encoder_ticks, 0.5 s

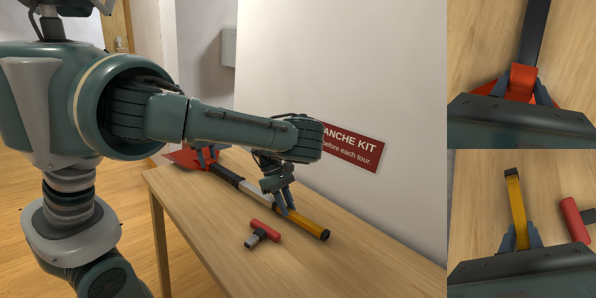R joints 75 44 -107 88 -119 93 -29, 449 -361 35, -9 -57 -82, -99 15 0, 25. L joints 55 19 -67 71 -107 75 125, 509 35 28, -5 -35 -93, -99 15 0, 47. Torso joints 485. Base. Camera -174 -610 542, 69 58 -43, 65 -76 2
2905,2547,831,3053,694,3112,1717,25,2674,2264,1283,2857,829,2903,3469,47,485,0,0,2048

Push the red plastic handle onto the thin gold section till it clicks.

2922,2556,838,3073,706,3131,1707,84,2671,2273,1287,2860,832,2900,3461,37,485,0,0,2048
